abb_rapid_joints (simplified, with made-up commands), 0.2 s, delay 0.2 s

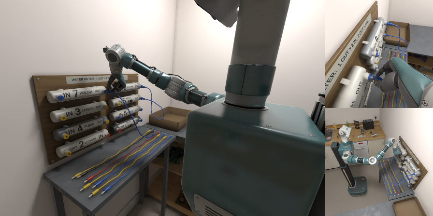R joints 95 23 -64 66 49 -106 129, 725 -148 370, 49 32 -81, 9 -94 -32, 0, tips 15 37 124, 16 60 126, 6 44 63, -10 43 56, -22 42 51. Torso joints 692. Base. Camera 10 314 505, 58 -77 -27, -79 -61 5
MoveAbsJ [95.4,23.3,-64.4,65.6,49.2,-105.6,128.8], v10, fine, tool0;
g_MoveTo 0.0;
Set_thumb [14.7,37.3,124.1];
Set_index [15.7,59.8,125.8];
Set_middle [6.2,44.5,63.0];
Set_ring [-9.9,43.0,56.2];
Set_little [-22.0,41.6,50.9];
Set_torso [691.9];
Set_base [0.0,0.0,0.0];

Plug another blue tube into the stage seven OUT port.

MoveAbsJ [95.3,23.1,-64.5,65.3,49.1,-105.4,128.8], v10, fine, tool0;
Set_thumb [18.7,51.2,119.0];
Set_index [18.5,42.9,119.8];
Set_middle [6.0,44.6,63.5];
Set_ring [-10.2,43.7,56.4];
Set_little [-21.7,41.6,50.8];
Set_base [0.1,-0.1,0.0];
